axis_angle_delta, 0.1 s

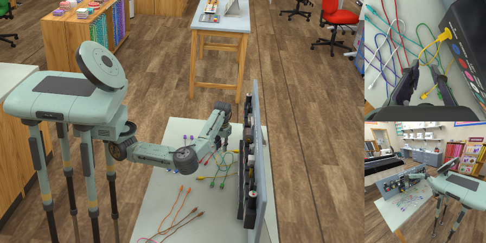R 694 195 116, 6 11 -99, 85 -52 -1, 29. Base. Camera 672 -1475 1259, -10 85 -52, 99 13 3

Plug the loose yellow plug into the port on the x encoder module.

position: -1.6 -2.4 0.0; rotation: -0.01 0.02 1.00 24.2
base: 0.0 0.0 0.0
